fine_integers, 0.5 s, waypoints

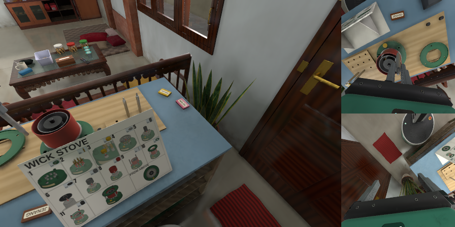R 389 -425 544, 0 0 -100, 0 100 0, 110. L 459 523 344, 2 0 -100, 7 100 0, 15. Base. Head 0 47. Camera 132 1 678, 68 0 -73, 0 -100 0
38872,-42500,54385,9,-31399,-7,11000,45917,52262,34441,1039,31221,-39,1470,0,0,0,-1,8187

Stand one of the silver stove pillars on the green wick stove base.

38977,-42561,54327,7,-31403,-10,11000,45496,52608,25458,1243,31295,19,17,-2,2,1,-16,8177
